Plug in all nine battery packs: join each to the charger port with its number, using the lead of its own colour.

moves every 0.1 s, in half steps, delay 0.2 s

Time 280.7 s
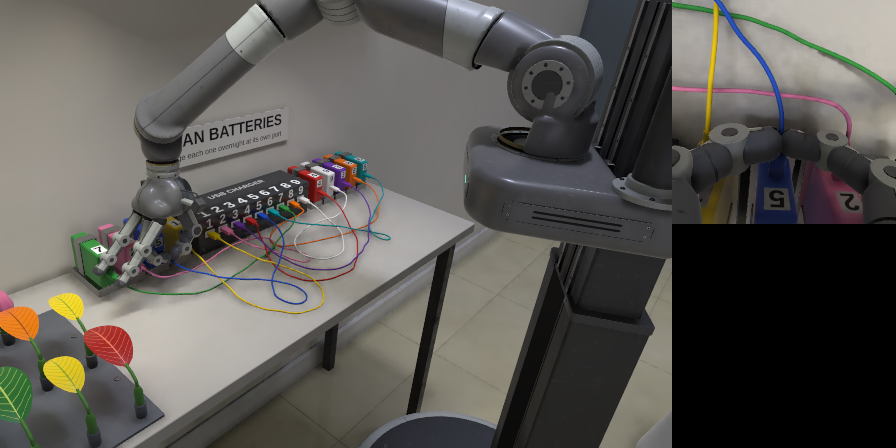C528 R426641469502599490442493419000t500487658i530623658m500507660r470628654e502512492

hold
R488498510
R492498508500502500500
R498498504500504500500
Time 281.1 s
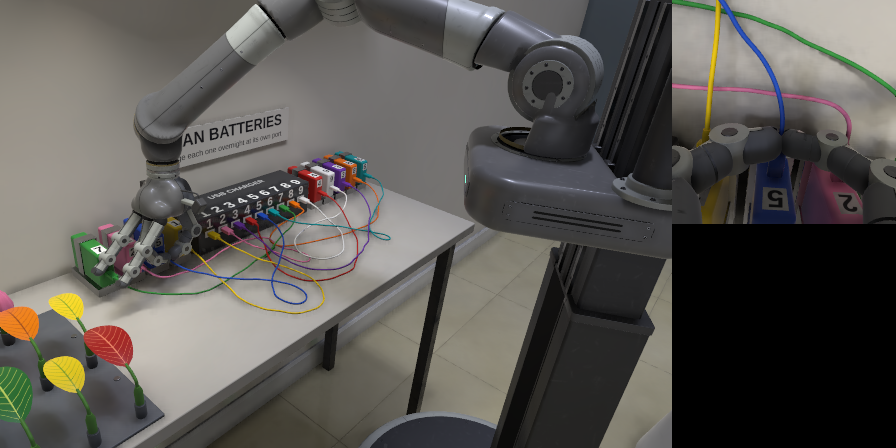C528 R426641469501600491443493418000t500487658i530623658m500507660r470631651e502512491

R502498502500504500500
R504500498500504500500
R504500498
hold
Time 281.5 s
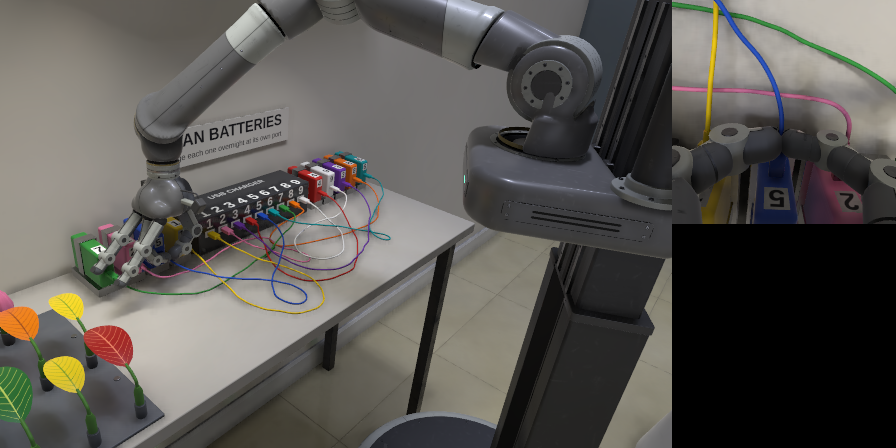C528 R426641469501600491441493420000t500487658i530624658m500507660r470631651e502511491

hold
R502500500t500494500i500502498m500511500r500494506
R500500500t500492500m500514500
Rt500491500m500515500
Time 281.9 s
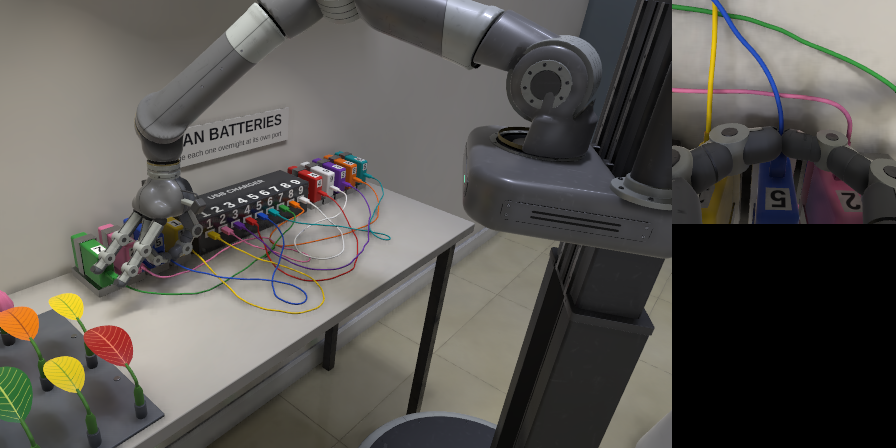C528 R426641469501600491441493420000t500486658i530624658m500508660r470630652e502511491

R500496500t500496500m500505500
R506484496m500499500
R512468492t500501500
R523452483
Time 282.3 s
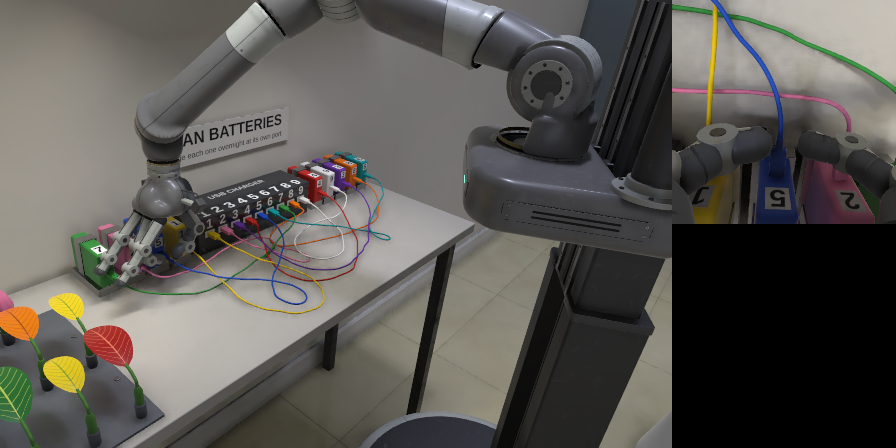C528 R427640469501600491441493420017t500479658i530623659m500519660r470625656e502510491

R537444475500498500500
R555450468502494500500
R571464461504492500500
R578472457504492500500
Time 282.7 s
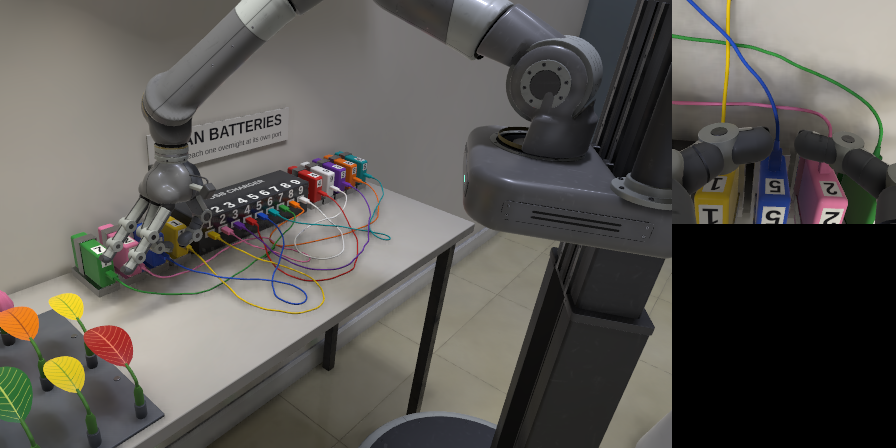C528 R435629463500600491442493419014t500480658i530623659m500518660r470625657e507496490

R582476457504490498500
R582476457504490498500e527442477
R582476457504492500500e529444475
R582476457504490500500
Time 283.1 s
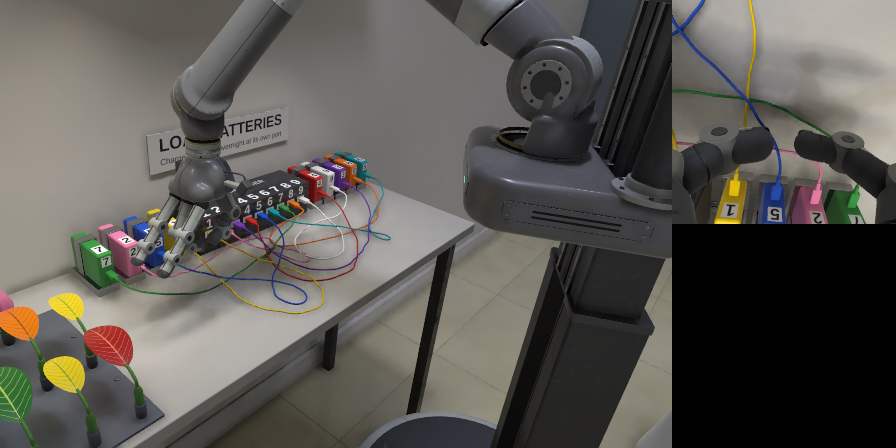C528 R453623454500600495448496415014t500480658i530623659m500518660r470625657e513481485

R582478457504490500500
R576480459504492498500
R567482463504492498500
R551486472502494500500
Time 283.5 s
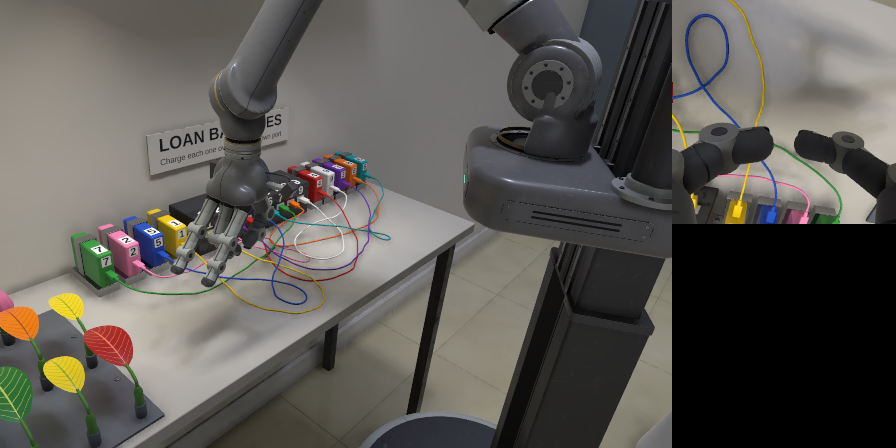C528 R471618445500600498454498411014t500480658i530623659m500518660r470625657e520469477

R537490483502496500500
R518494491
hold
R500500500
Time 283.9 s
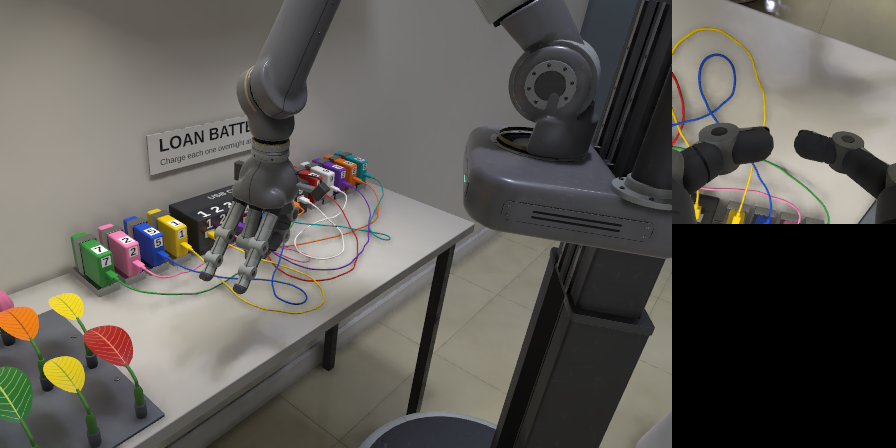C528 R479616441499600500457500410014t500480658i530623659m500518660r470625657e524464472

hold
hold
hold
hold
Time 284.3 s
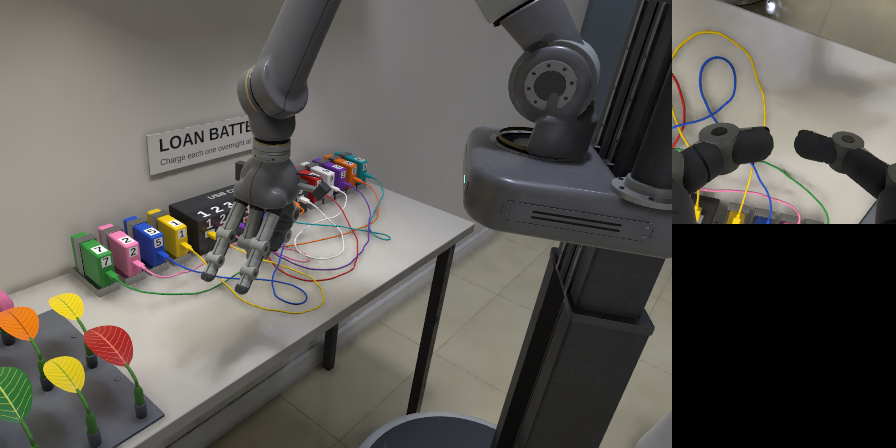C528 R479616440500600500457500410014t500480658i530623659m500518660r470625657e524464472

hold
hold
hold
hold
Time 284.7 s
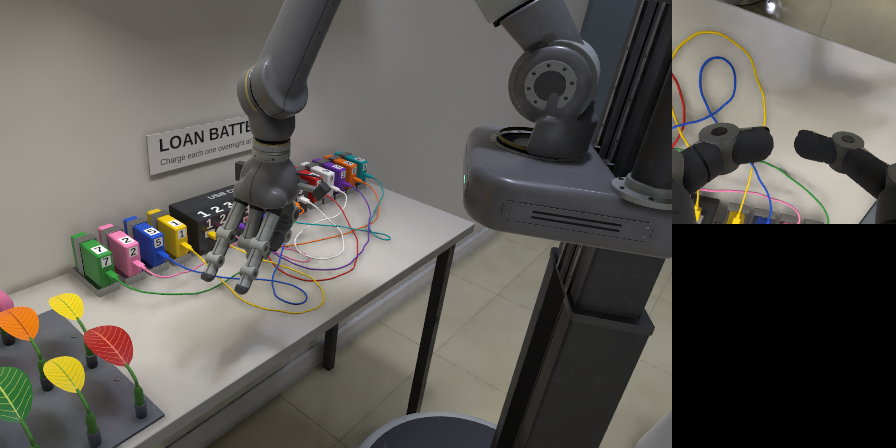C528 R479616440500600500457500410014t500480658i530623659m500518660r470625657e524464472

hold
hold
hold
hold
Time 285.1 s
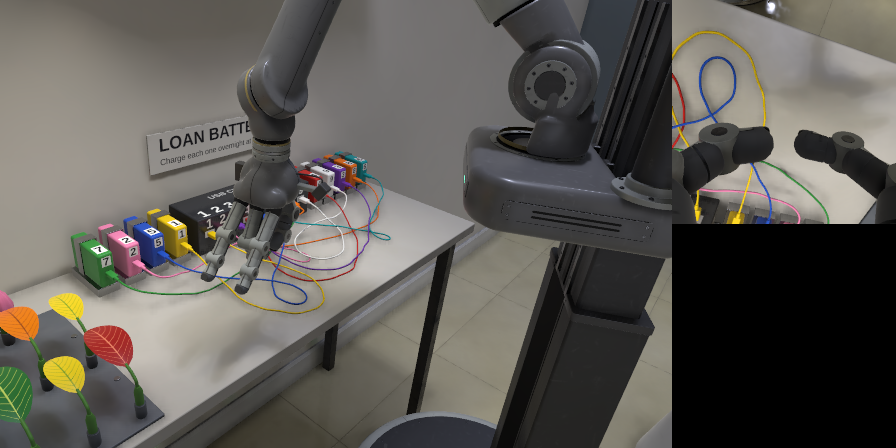C528 R479616440500600500457500410014t500480658i530623659m500518660r470625657e524464472

done
